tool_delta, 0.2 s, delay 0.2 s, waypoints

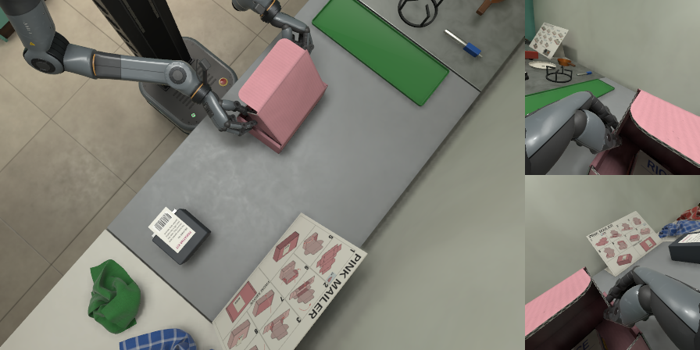R -29 887 283, 89 45 5, 6 0 -100, 8, tips 17 37 124, 25 62 126, 6 60 123, -14 43 58. L 109 892 462, 15 61 -78, -98 1 -19, 9, tips 16 -34 125, 24 -58 127, 6 -60 124, -13 -42 58. Base. Camera 1011, 1 99 13, 100 -1 0

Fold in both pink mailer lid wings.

R490504502503500498492t501508498i499491497m500500500r500499501 L492506505500499499501t500501500i500499500m500499500r500500500 B500500500
